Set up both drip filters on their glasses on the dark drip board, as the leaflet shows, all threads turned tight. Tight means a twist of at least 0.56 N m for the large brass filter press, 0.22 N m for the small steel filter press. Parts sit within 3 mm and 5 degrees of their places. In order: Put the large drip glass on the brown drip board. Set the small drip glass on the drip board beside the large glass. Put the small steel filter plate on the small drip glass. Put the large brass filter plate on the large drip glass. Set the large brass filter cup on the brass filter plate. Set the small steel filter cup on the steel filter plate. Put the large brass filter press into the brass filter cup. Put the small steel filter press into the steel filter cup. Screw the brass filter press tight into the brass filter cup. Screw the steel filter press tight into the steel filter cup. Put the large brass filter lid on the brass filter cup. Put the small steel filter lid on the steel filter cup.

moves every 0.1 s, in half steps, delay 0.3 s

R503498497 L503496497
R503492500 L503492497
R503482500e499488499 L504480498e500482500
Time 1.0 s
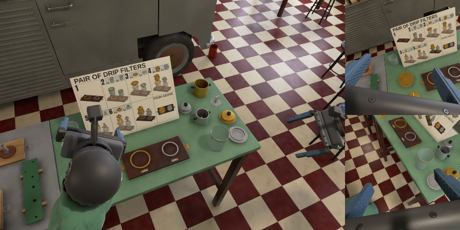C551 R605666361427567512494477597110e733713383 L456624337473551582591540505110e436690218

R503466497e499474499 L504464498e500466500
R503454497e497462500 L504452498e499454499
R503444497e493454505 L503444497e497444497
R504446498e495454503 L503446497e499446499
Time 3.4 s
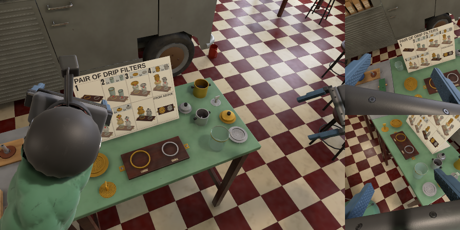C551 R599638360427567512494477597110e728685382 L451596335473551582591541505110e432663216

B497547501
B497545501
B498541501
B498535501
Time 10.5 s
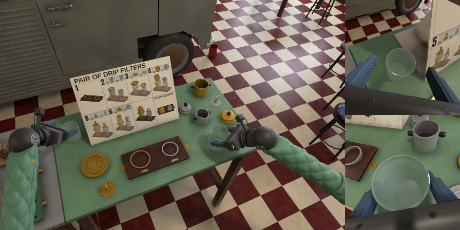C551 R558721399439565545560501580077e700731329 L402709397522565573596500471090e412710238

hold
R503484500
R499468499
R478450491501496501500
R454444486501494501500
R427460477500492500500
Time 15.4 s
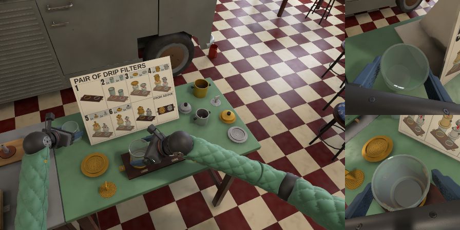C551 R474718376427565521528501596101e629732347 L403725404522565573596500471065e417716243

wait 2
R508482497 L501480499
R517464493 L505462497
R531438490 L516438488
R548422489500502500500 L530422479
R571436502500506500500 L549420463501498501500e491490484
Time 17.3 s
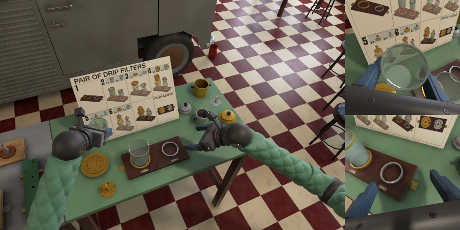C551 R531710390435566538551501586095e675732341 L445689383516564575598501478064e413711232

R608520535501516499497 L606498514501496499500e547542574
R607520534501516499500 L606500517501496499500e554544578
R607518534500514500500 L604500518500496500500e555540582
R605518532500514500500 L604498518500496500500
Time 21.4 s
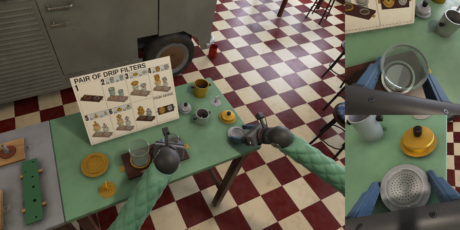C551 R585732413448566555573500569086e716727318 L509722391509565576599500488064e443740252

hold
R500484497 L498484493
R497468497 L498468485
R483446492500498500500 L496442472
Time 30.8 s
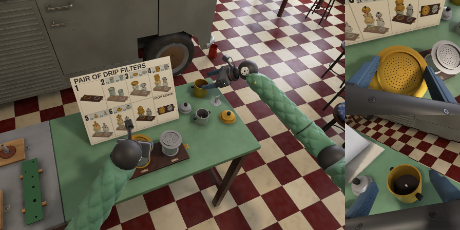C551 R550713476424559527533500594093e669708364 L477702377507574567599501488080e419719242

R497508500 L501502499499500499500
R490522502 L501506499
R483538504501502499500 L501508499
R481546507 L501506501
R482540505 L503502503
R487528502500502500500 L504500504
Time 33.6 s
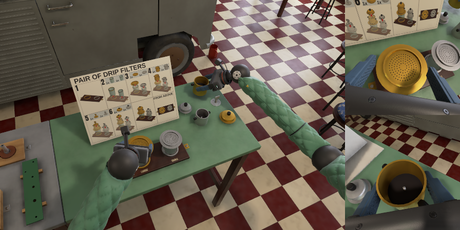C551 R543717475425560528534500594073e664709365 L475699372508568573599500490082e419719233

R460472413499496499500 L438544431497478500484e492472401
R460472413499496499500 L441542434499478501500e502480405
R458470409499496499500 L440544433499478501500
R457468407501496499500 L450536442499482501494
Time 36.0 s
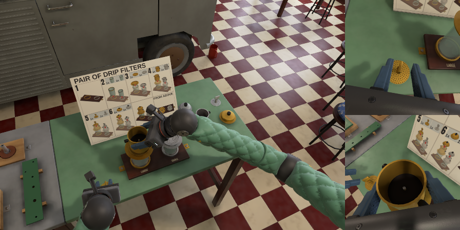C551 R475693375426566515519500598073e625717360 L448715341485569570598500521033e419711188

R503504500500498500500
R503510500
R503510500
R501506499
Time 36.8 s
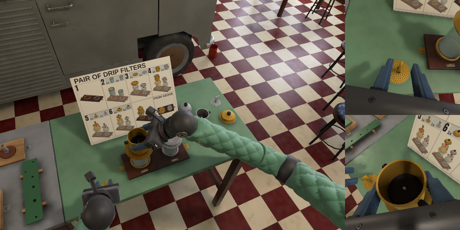C551 R474695375427566514518500598073e625718359 L448715341485569570598500522033e419711188

R510502498503500511500
R510502498502500510521
hold
R501498499500500503500
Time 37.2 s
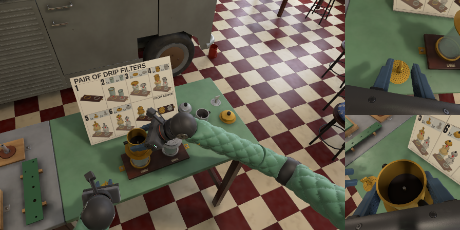C551 R474696375424563514518500598073e626720358 L448715341485569570598500521033e419711188

hold
hold
hold
hold
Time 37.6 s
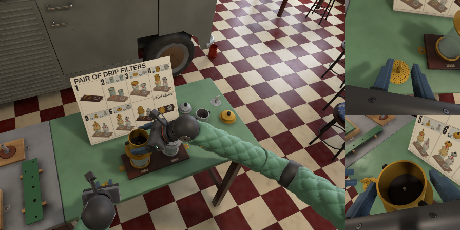C551 R474697375421560515518500598094e628723356 L448715341485569570598500522033e419711188

hold
R504498498
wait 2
R503496497
hold
R504494498
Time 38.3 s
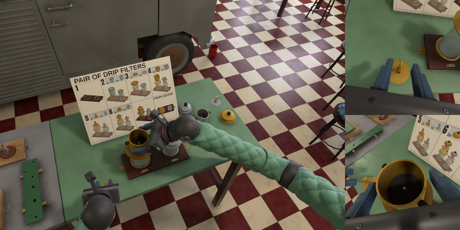C551 R475697375421560515518500598094e629723356 L448715341485569570598500522033e419711188

R508484497
R517470496
R531446495
R545434500
R562458521500498500500
R576492544500496500497
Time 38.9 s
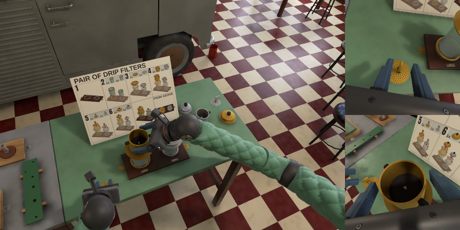C551 R476694375421560515518500598094e629722357 L448715341485569570598500522033e419711188

R581518559499496499500
R577530561499496499497
R576534562500496500500e570504490
R577534561501496499500e569502489
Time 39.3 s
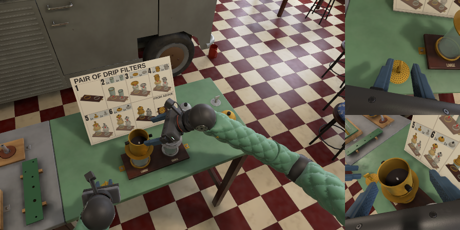C551 R489686380421560514517500599092e639718360 L448715341485569570598500521033e419711188

R576534560500496497500e565498491
R576534562500496497497e562496494
R579536565500496500500
R576534562500496500500
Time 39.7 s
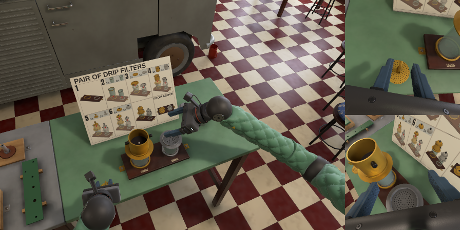C551 R505694393421561511514500599089e656719359 L448715341485569570598500521033e420711187

R577534561500496497500
R576534560500496497497
R576534562500496500500
R576534562500496500500
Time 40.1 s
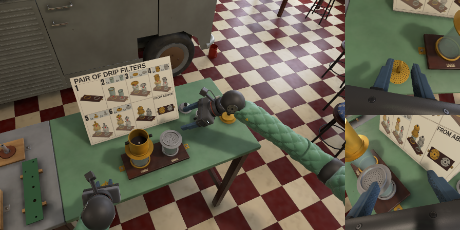C551 R521702408422562509511500599086e671718357 L448715341485569570598500521033e420711187

R576532560500496497500
R568528553500496497500
R549520538
R531514525e501504496
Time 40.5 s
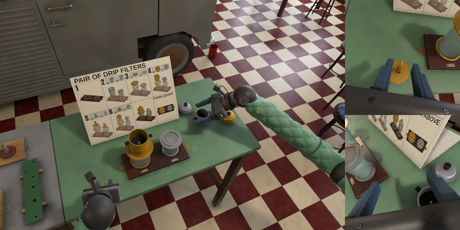C551 R538710421422562506507500600083e682716355 L448715341485569570598500521033e420711187

R515504511
hold
hold
hold
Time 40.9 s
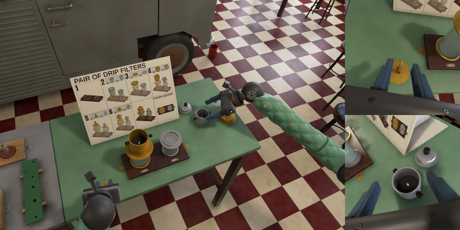C551 R548715430423563504506500600083e687714354 L448715341485569570598500522033e420711187

R497510500
R492524500
R482540500
R477548501
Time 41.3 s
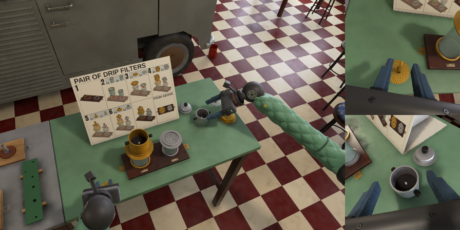C551 R549716431423564504506500600083e687715353 L448715341485569570598500522033e420711187

R479544500
R486528498
R496514499
R501502499
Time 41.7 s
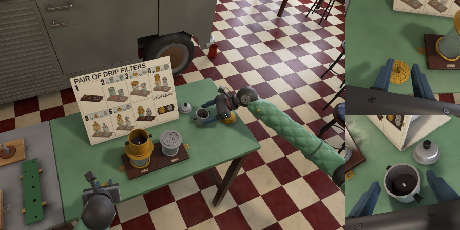C551 R544725431423564504506500600083e684718352 L448715341485570570598500522033e420711187

hold
R501496499500498500469
hold
hold
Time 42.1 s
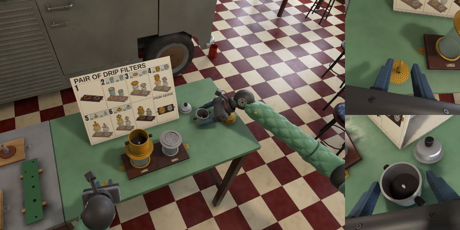C551 R543728431423563504506500600083e682719352 L448715341485569570598500522033e420711187

hold
hold
hold
hold
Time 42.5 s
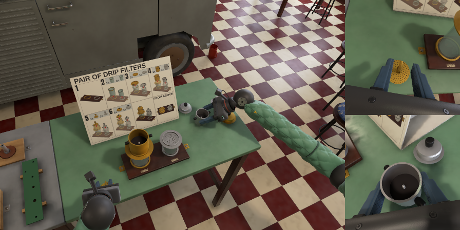C551 R543728431423564504505500600060e682719352 L448715341485570570598500522033e420711187

hold
R504482498
R501466496
R491442486500502500500
R479426473501504499500
R462428453500504497500
R448440435500506497500e465498515
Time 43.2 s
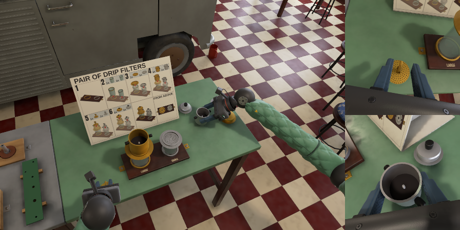C551 R543725431423564504505500600060e682718353 L448715341485569570598500522033e420711187

R442450430500506497500e457504512
R441452428498506496500
R441454428498506496500
R439458427500506497500
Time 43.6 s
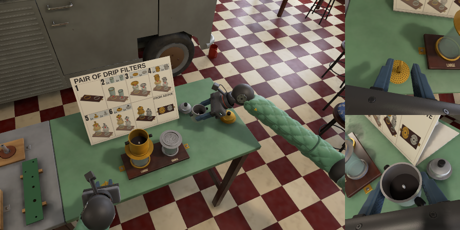C551 R535711422424565507509500600060e679715356 L448715341485569570598500522033e420711187

R436462421500506497500
R438468423500506497500
R439476427498506496500
R444482434500506497500
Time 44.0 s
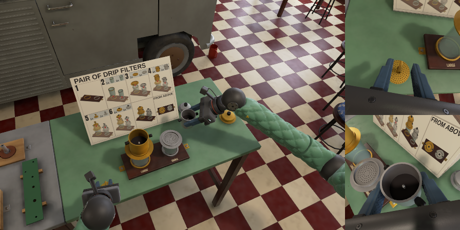C551 R521702406427567510513500599060e670715359 L448715341485570570598500522033e420711187

R465500455500504497500
R487514478
R500514492
hold
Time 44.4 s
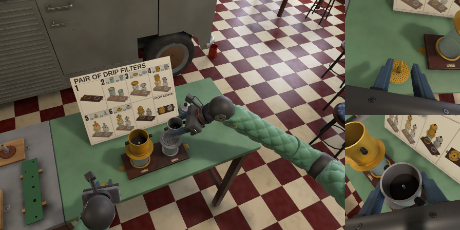C551 R507698391429569513518500598060e657715361 L448715341485569570598500522033e420711188

R503496500
hold
hold
hold
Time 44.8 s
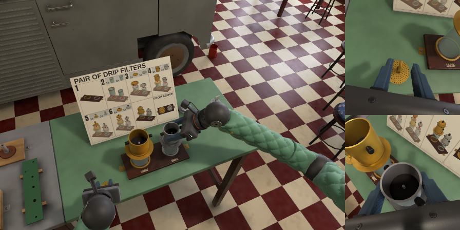C551 R506700388430570513519500598060e656717360 L449715341485569570598500522033e420711188

R504504498500498500500 L501504501500502500500
R504510498500496500500 L502514507500504500500
R501508499 L499528513500506500500
R500504500 L499536516500508500500
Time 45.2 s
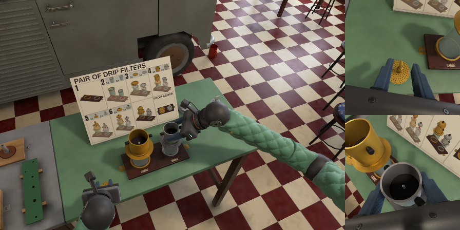C551 R505700388430570513519500598060e656717360 L448715341485569570598500521033e420711187

R499502499 L499530513e498500509
R496500499 L500518508501504501500e496498507
R499500499502500504500 L500508503e497500506
R504502498502500510500 Le499502507
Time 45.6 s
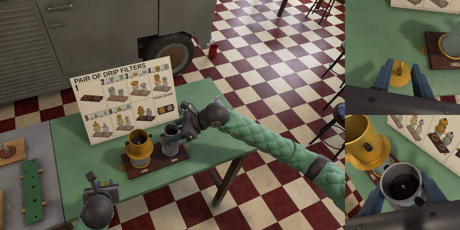C551 R505702388430570512517500599060e656717360 L448721344488570571598500517033e420712188

R510502498502500513500
R508502500502500513500
R506500500
hold
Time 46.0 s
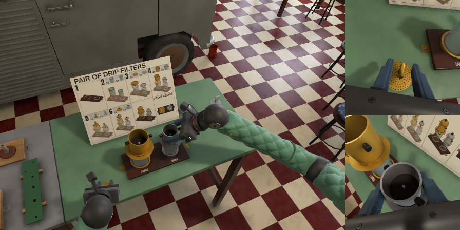C551 R505704389427567513517500599060e658720357 L448724345489569571599500516033e420712188

hold
R501498499500500500521 L501496499500500500467
hold
hold
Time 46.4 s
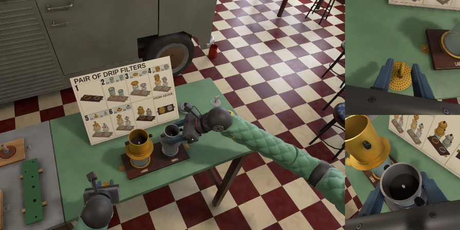C551 R506704389424564513517500599060e659722356 L448724345489569571599500516033e420712188

hold
hold
hold
hold
hold
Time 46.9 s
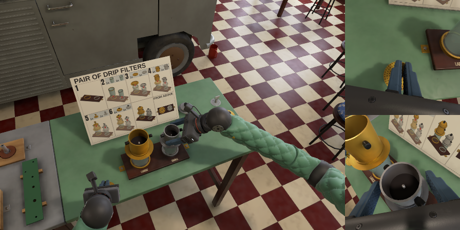C551 R506704389424564513517500599081e659722356 L448724345489569571599500516005e420712188

R508482497 L503482497
R518464495e500492506 L504464498499502501500
R532438494e508482512 L509438505499506501500
R544426499500498500460 L513418512500510500500
R555452528501492501460 L524404521497518500500
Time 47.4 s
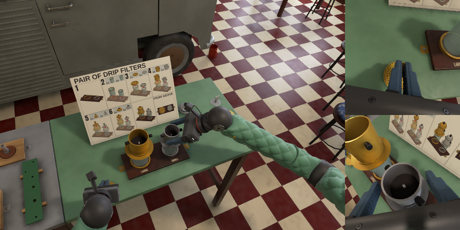C551 R506702388424564513517500599081e659721356 L448722345489569571599500515005e419711188

R561494560501484501460 L533404529496528502500
R564520579500480500460 L537406533497532500500
R561524582500480500474 L536406532497532500500
R558524576499482501500 L534410531497530500500
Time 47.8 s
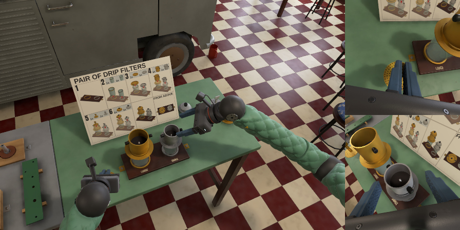C551 R516692392423563510513500599069e665716359 L451705349496571571600501505005e411703196

R556522572499484501500e518492500 L533414529497528500500e488496583
R558522570501484501500e511494502 L534422531497528500500e517556604
R555524571501482501500 L542432535497530500500e537582624
R558524576500482500500 L549442544497532500500e533560629
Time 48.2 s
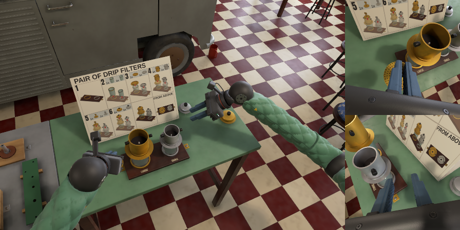C551 R529698410422563499499500600032e676712360 L458686356511572568598502482005e401688210

R559524577500482500500 L555462552497534500500e522524619
R564526582500482500500 L558480558497534500500e520514612
R567526584500482500500 L560494556497534500500e525516603
R565526583501480501500 L549506547497528500500e527518581
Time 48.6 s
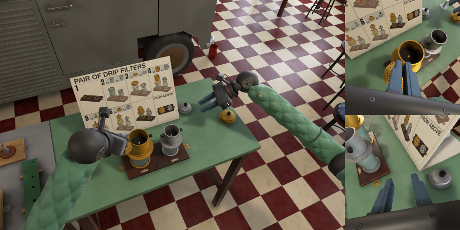C551 R541703426423563488485500599032e679709360 L467673365526574562592501460005e405699234

R565526583501480501500 L531518525499516501500
R562526577501482499500 L513520506500506500500
R559522575501482499500 L504510498
R555520568500484500500
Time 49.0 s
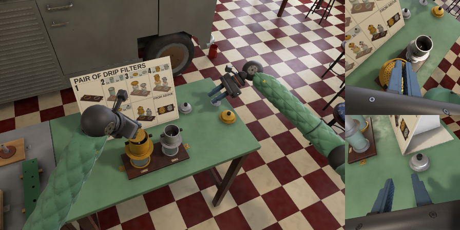C551 R555710445425562477470500596032e678705364 L479673377539576552580500441005e410702254

R540516549500490500500
R524510530501494499500
hold
hold
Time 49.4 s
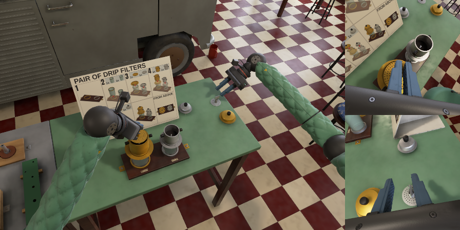C551 R568716462429562467458500591032e671697371 L479676377540576552580500439005e411703254

R503496497
hold
R501500499 L501498499
R497508497 L500504497
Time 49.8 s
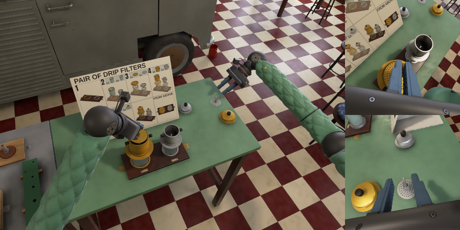C551 R569716463429562466457500590032e670696372 L479676377540576552580500440005e411703254

R494518495 L500508497503498500500
R490532491 L500508497
R487536488 L503504500
R488530489 L506500503
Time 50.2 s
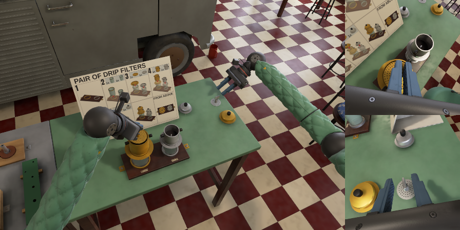C551 R568718463429562467457500590032e670696371 L479677377539576552580500440005e411703254

R494516495 L506500503
R498506496 L503500500505500497500
L500504494508500494500
L498512490509500492500
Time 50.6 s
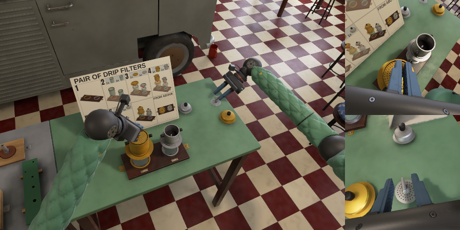C551 R565725461429563467457500590032e668699370 L479678377539575553580500440005e411704253

L498520493508500494500
L501530496
L501534499
L501526499
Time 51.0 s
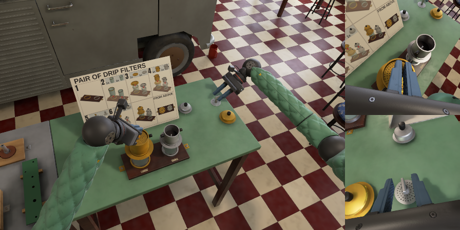C551 R565726461429563467457500590032e668700370 L479681377542570557580500440005e412707248

L501514499
L503506497
L503504497
hold
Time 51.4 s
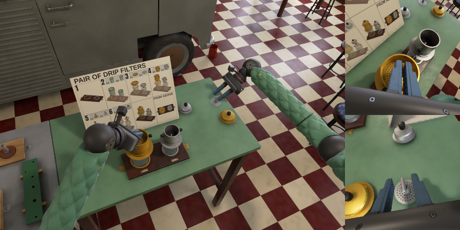C551 R565726461429563467457500590032e668700370 L478687377543569558580500440005e413710243

hold
R503498500500500500468 L501498499500500500528
hold
R501496499
hold
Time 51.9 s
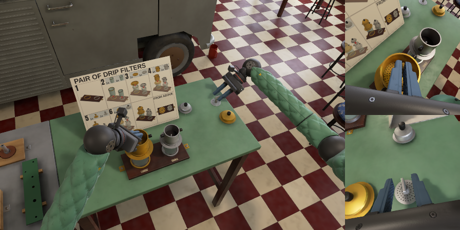C551 R565726461429563467457500590032e668699370 L478688377543569558580500440005e413711242

hold
hold
hold
hold
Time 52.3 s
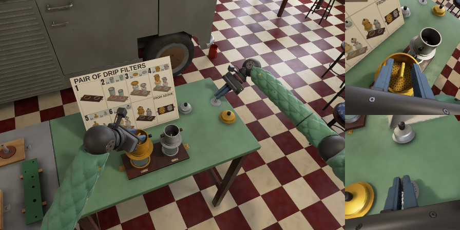C551 R565726461430563467457500590005e668699370 L478689377543569558580500440033e413711242

R503482497 L500484494
R500464494 L494470486e499496510
R489442482 L479452473
R477430463 L464442459503496500500
R459434441e494506497 L442454445504492498500
R446450425501500499500e490518493 L427476437505490497500e485486412
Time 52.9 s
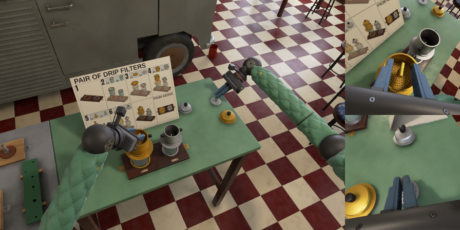C551 R564722461430563467457500590005e668698370 L477686376543569558580500440033e413710242

R439460418 L421488435507488495500e498498404
R439458421501502499500 L420492436507488495500e508506408
R440460420 L423492439505488497500e515514417
R442460421499500499500 L432492447505488497500
